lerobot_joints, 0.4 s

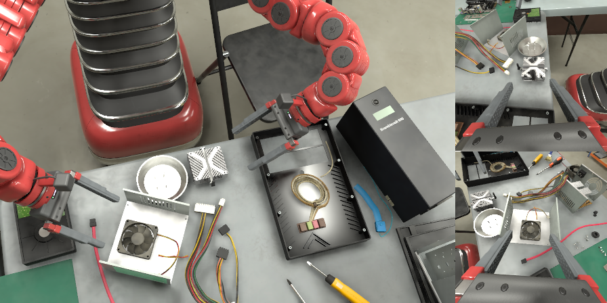R joints -17 16 27 12 77 -31 109, 703 -143 111, 32 60 -73, 88 -47 0, 80. L joints 53 14 -19 15 22 -40 83, 606 173 75, 8 -74 -67, -99 -11 0, 80. Torso joints 649. Camera 962 -64 991, -35 19 -91, 27 96 10
{"right_j1.pos": -16.9, "right_j2.pos": 15.6, "right_j3.pos": 26.6, "right_j4.pos": 12.2, "right_j5.pos": 76.9, "right_j6.pos": -31.3, "right_j7.pos": 109.1, "right_grip.pos": 100, "left_j1.pos": 52.7, "left_j2.pos": 13.9, "left_j3.pos": -18.9, "left_j4.pos": 14.6, "left_j5.pos": 21.7, "left_j6.pos": -39.9, "left_j7.pos": 83.5, "left_grip.pos": 100, "t1.pos": 648.7}

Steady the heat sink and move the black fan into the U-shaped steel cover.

{"right_j1.pos": -16.1, "right_j2.pos": 15.9, "right_j3.pos": 27.7, "right_j4.pos": 12.7, "right_j5.pos": 78.8, "right_j6.pos": -32.4, "right_j7.pos": 110.6, "right_grip.pos": 100, "left_j1.pos": 61.7, "left_j2.pos": 13.5, "left_j3.pos": -25.0, "left_j4.pos": 14.1, "left_j5.pos": 12.8, "left_j6.pos": -40.1, "left_j7.pos": 83.7, "left_grip.pos": 100, "t1.pos": 648.7}
